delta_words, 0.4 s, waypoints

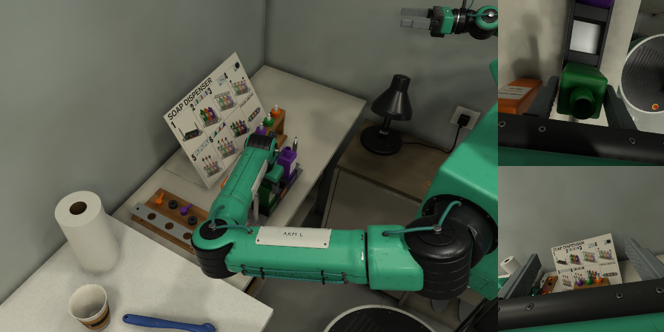R 450 605 1135, -96 7 27, 28 22 93, 110. L 63 1021 856, 11 98 18, 86 0 -52, 57. Base. Camera 1136, 1 74 68, 100 -1 0

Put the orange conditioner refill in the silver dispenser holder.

R right 0 tipaway 0 L up 29 tipaway 0 open 3 B500500500
